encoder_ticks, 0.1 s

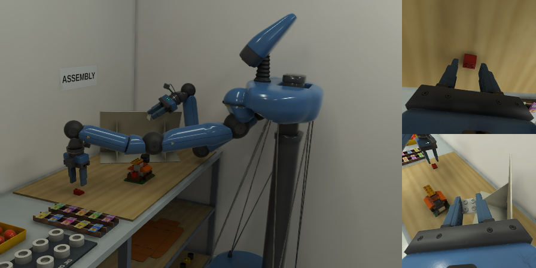R joints -28 47 124 16 -113 158, 547 92 279, 60 60 -53, 79 -54 28, 30. L joints 32 72 35 5 -110 53, 645 555 65, -1 -9 -100, -99 10 0, 46. Torso joints 466. Base. Camera -332 1851 690, 32 -91 -25, -94 -34 6
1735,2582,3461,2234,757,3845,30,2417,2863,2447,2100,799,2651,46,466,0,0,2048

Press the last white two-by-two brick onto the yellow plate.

1696,2582,3384,2260,767,3847,0,2417,2863,2448,2099,799,2650,46,466,0,0,2048
